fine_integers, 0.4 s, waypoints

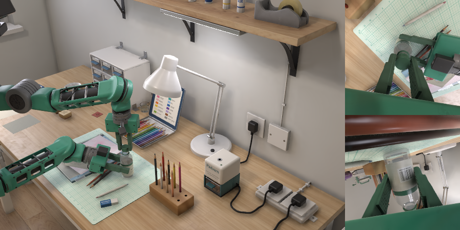R 539 74 48, 95 -8 -31, 8 100 0, 45. L 530 76 123, 0 0 -100, -99 17 0, 27. Base. Camera 693 -1123 956, 1 86 -50, 100 -3 -3
53927,7447,4775,792,18835,-524,4497,53002,7625,12318,-20247,23982,35,2663,0,0,0

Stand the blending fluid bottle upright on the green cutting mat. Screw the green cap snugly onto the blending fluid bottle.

53862,7451,4674,793,18851,-521,4119,52994,7636,11728,-16285,26822,26,2090,9,-1,-5
